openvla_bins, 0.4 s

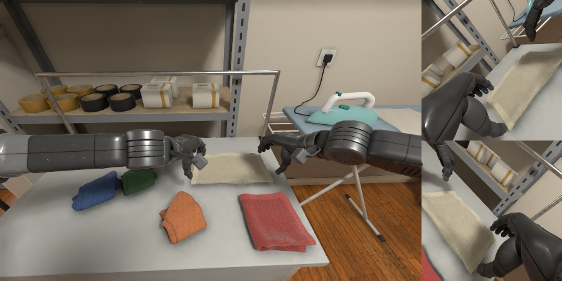R 190 61 531, -16 66 74, -42 -72 55, 72, tips 15 3 124, 21 90 125, 4 90 125, -12 91 122, -28 92 108. L -46 70 515, 14 65 75, -36 74 -58, 72, tips 15 -3 124, 21 -90 126, 4 -90 126, -13 -91 122, -28 -91 109. Base. Head 0 27. Camera 1278, 0 -80 -60

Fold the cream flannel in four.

134 114 132 120 112 101 193 128 128 128 128 128 128 128 128 128 128 128 128 128 128 128 126 121 123 119 145 155 193 128 128 128 128 128 128 128 128 128 128 128 128 128 128 128 128 128 128 128 128
